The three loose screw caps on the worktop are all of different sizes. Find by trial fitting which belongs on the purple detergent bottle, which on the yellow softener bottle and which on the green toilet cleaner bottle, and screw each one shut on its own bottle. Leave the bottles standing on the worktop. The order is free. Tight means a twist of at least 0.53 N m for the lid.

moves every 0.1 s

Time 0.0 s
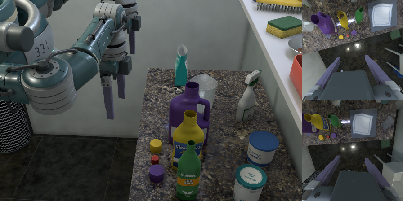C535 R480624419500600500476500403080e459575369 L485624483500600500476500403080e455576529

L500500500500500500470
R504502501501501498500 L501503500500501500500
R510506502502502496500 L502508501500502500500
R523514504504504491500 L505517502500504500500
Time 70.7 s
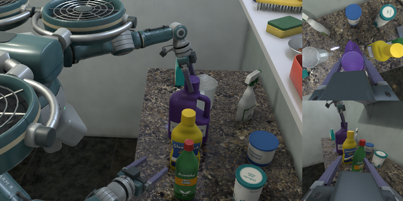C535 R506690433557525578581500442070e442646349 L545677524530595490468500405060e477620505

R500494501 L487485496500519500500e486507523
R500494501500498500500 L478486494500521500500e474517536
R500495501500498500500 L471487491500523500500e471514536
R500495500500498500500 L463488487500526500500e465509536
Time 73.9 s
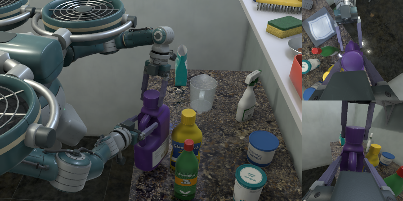C535 R499682477548526584587500450070e456640380 L503668484483595474416500555060e464627521

R500500500500500500460
R500500500500500500460
R500500500500500500460
hold
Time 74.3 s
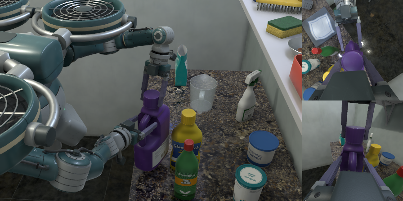C535 R498682477548526584587500450062e456640380 L503668484483595474416500555060e464627521

R500500500500500500460
R501500500500500500460
R501500500500500500460
R500500500500500500460
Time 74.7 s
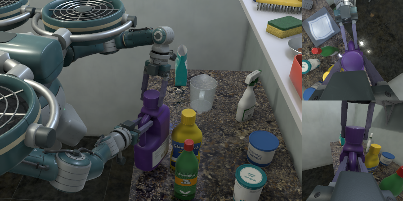C535 R499682477548526584587500450026e456640380 L503668484483595474416500555060e464627521

hold
R500500500
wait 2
L500500500500500500516
hold
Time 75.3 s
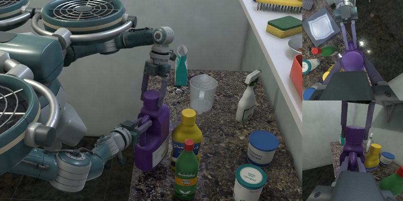C535 R498682476548526584587500450024e456640380 L503668484483595474416500555060e464627521

hold
hold
hold
hold
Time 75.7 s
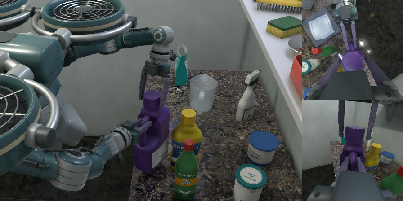C535 R498683476548527584587500450024e456639380 L503668484483595474416500555076e464627521

hold
hold
L500500500500499500500
L501500500501495500500
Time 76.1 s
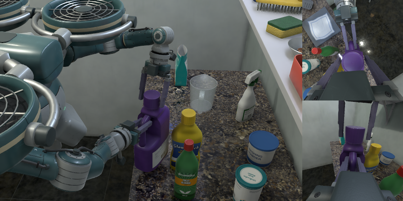C535 R499683476548527584587500450024e456639380 L503668484483595474416500554076e464627521

L501500500502489499500
L501500500503479498500
L501500501505469498500
L502500501507457499500
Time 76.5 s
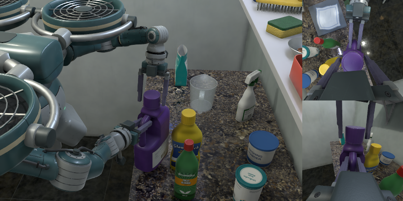C535 R499683477548527584587500450024e456639380 L503668484493597476403500525076e461626524

L502500501508448500500
L502500501509442501500
L501500501509439503500
L501500501509438505500e509498494
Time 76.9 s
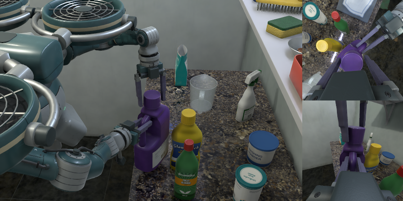C535 R499683476548527584587500450024e456639380 L504668484506599488413500451076e459625526

L501500501507437506500
L501500502505437506500
L500500502503437505500
L500500501501438502500
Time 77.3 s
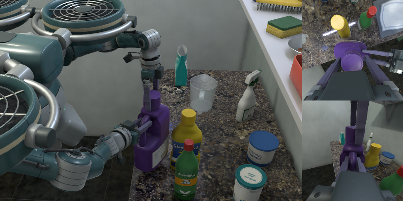C535 R499683477548527584587500450024e456639380 L504668485504600499478500403076e463625522

L500500500500437499500
L500500501501437496500
L500500501502437495500e502497499
L500500501503437494500e505491497
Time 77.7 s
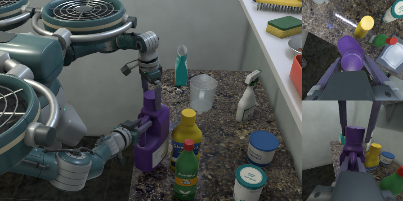C535 R499683476548527584587500450024e456639380 L504669485507600506557501418076e464626521

L500500501504438495500e509489493
L500500501506439496500e512488490
L499500501506442497500e513485489
L499500501506451498500e511484491
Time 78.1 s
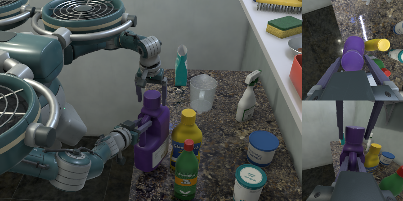C535 R499683476548527584587500450024e456639380 L504669486503598518599500483076e468621518

L499499501504461499500
L500499501503473500500e507492494
R500498501 L499500501502483500500
L500500500
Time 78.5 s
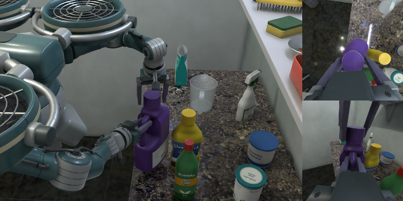C535 R499683477548527584587500450024e456639380 L503668486496597522599500517076e470617515

hold
L500500500500500500500
L500500500
L500500500500500500492
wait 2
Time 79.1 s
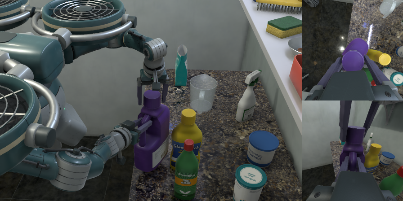C535 R499683477548527584587500450024e456639380 L503669486496597522598500518070e471617515

hold
L500500500500500500492
hold
L500500500500500500492
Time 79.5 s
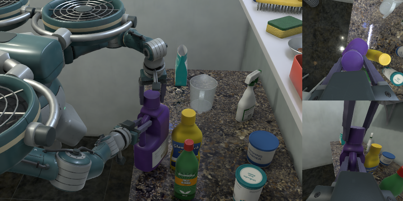C535 R498683477548527584587500451024e456639380 L503669486496597522598500518061e471617515

hold
hold
hold
L500500500500514500500
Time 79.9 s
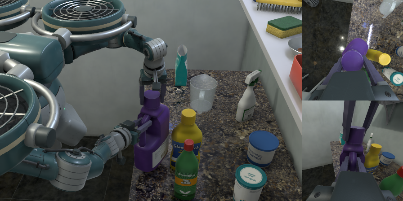C535 R498683477548527584587500450024e456639380 L503668486496597522599500517061e471617515

L501500500500529500500
L501500500500546500500
L501500500500555500500
L502500500500560500500e485497517
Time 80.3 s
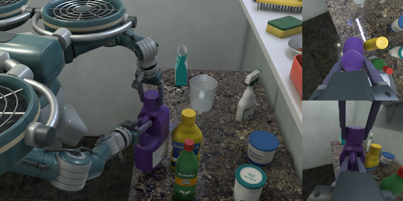C535 R499682477548527584587500450024e456639380 L504669486511597520590499456060e468618519

L502500499500561501500
L502500499501562501500
L501500499501562500500
L500500498500563500500
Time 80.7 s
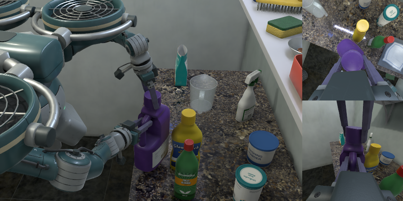C535 R499682477548527583586501450024e456639380 L504669485522597506529500404060e460617525

L500500498500563500500
L500500498501563500500
L500500498501562500500
L500500498501562500500
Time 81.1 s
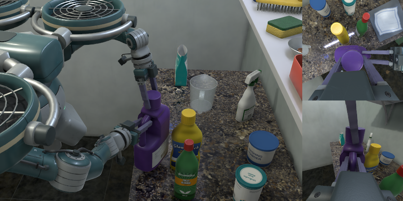C535 R499682476548526584586501450024e456640380 L504669485519597488449500414060e453617530

L500500497501563500500
L499500497501563500500
L498501498500562500500
Re501499500 L498501498500555500500e513499492
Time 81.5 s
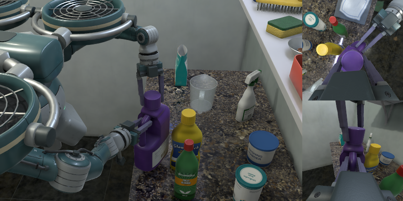C535 R499682476549526583586501450024e455640380 L504669485505597478402500479060e454617529

L498501498500546500500
L499500498500536500500
L499500498500528500500
L499500498500522500500
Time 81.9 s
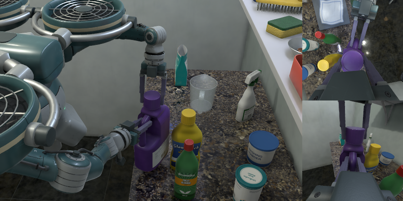C535 R499682476549526583586500450024e456640380 L503669485495597478403500524061e459617526

L499500498500518500500
L499500498500513500500
L499500499500509500500
hold
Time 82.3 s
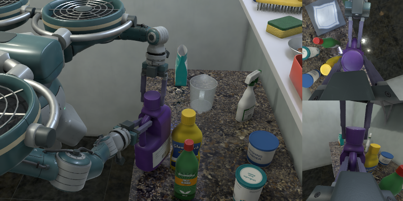C535 R499683476550526583586500448024e456640380 L504669485493597479407501537060e460617525

R500499501500498500500
L497500499
hold
hold
